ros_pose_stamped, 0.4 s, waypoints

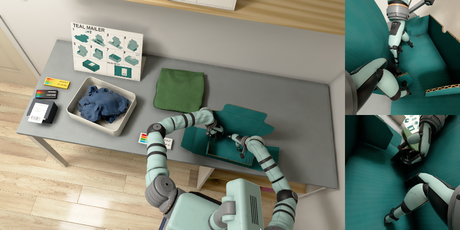R 537 -10 10, 0 -1 -100, 52 86 -1, 63, tips 13 -11 103, 12 91 103, 5 37 63. L 518 96 31, -33 -4 -94, -55 82 16, 0, tips 13 -28 91, 17 -39 90, 5 -39 54. Base. Camera -124 168 1496, 41 13 -90, 39 -92 5
right_pose: {position: {x: 0.5369, y: -0.0096, z: 0.0097}, orientation: {x: -0.269, y: -0.963, z: 0.004, w: 0.001}}
right_gripper: {position: 0.0628}
right_thumb: {thumb_x: 0.0130, thumb_y: -0.0113, thumb_z: 0.1029}
right_index: {index_x: 0.0117, index_y: 0.0914, index_z: 0.1026}
right_middle: {middle_x: 0.0050, middle_y: 0.0369, middle_z: 0.0627}
left_pose: {position: {x: 0.5183, y: 0.0959, z: 0.0315}, orientation: {x: 0.297, y: -0.939, z: -0.033, w: 0.168}}
left_gripper: {position: 0.0000}
left_thumb: {thumb_x: 0.0132, thumb_y: -0.0279, thumb_z: 0.0908}
left_index: {index_x: 0.0167, index_y: -0.0394, index_z: 0.0896}
left_middle: {middle_x: 0.0052, middle_y: -0.0388, middle_z: 0.0539}
base: {forward: 0.0000, left: 0.0000, turn_left: 0.000}

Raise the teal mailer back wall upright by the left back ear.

right_pose: {position: {x: 0.5302, y: -0.0123, z: 0.0240}, orientation: {x: -0.262, y: -0.965, z: -0.008, w: -0.003}}
right_gripper: {position: 0.0497}
right_thumb: {thumb_x: 0.0136, thumb_y: 0.0010, thumb_z: 0.1059}
right_index: {index_x: 0.0090, index_y: 0.0930, index_z: 0.1011}
right_middle: {middle_x: 0.0057, middle_y: 0.0368, middle_z: 0.0622}
left_pose: {position: {x: 0.5189, y: 0.0953, z: 0.0272}, orientation: {x: 0.298, y: -0.939, z: -0.035, w: 0.170}}
left_thumb: {thumb_x: 0.0185, thumb_y: -0.0470, thumb_z: 0.0798}
left_index: {index_x: 0.0197, index_y: -0.0270, index_z: 0.0801}
left_middle: {middle_x: 0.0051, middle_y: -0.0390, middle_z: 0.0542}
base: {forward: 0.0000, left: -0.0001, turn_left: 0.000}
